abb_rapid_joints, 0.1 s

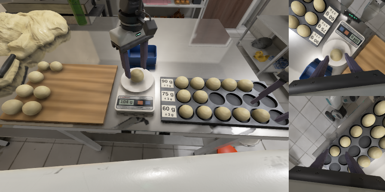R joints 126 100 -115 125 -88 102 -93, 299 -436 63, 0 0 -100, 87 50 0, 70. L joints 110 8 -107 77 -68 82 -77, 488 4 92, 0 0 -100, -61 79 0, 67. Torso joints 282. Base. Head -4 56. Camera 141 -5 419, 56 -4 -83, -7 -100 0
T_ROB_R: MoveAbsJ [125.8,99.5,-114.8,124.9,-88.5,101.9,-93.3], vmax, fine, tool0;
T_ROB_R: g_MoveTo 70.0;
T_ROB_L: MoveAbsJ [110.1,8.0,-106.8,77.3,-67.6,81.7,-77.5], vmax, fine, tool0;
T_ROB_L: g_MoveTo 67.0;
Set_torso [281.9];
Set_base [0.0,0.0,0.0];
Set_head [-4.0,56.0];

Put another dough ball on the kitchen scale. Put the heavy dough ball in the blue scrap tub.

T_ROB_R: MoveAbsJ [125.8,91.6,-113.6,125.8,-83.4,100.5,-85.1], vmax, fine, tool0;
T_ROB_L: MoveAbsJ [112.5,13.6,-106.6,81.8,-66.8,83.0,-78.7], vmax, fine, tool0;
Set_head [-3.9,55.9];
